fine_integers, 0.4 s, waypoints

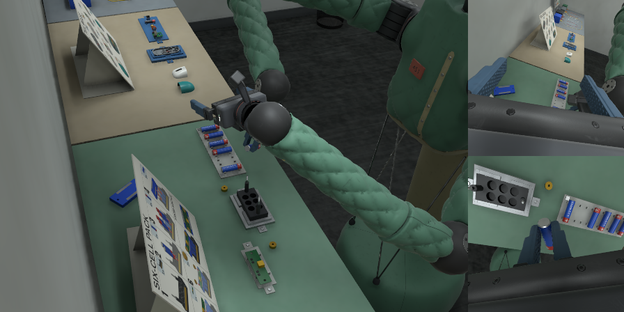R 735 -53 957, 17 -16 -97, 36 -91 22, 17. L 885 44 1216, 7 -96 -25, -100 -8 1, 110. Base. Camera 1331 958 1886, -36 -68 -64, -89 46 2
73513,-5262,95679,28808,5731,2071,1713,88490,4398,121578,14600,-13462,11201,11000,0,0,0

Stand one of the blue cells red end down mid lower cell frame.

74129,-346,95885,27518,1487,10319,0,88625,4442,121464,14601,-13440,11192,11000,-3,-5,-3
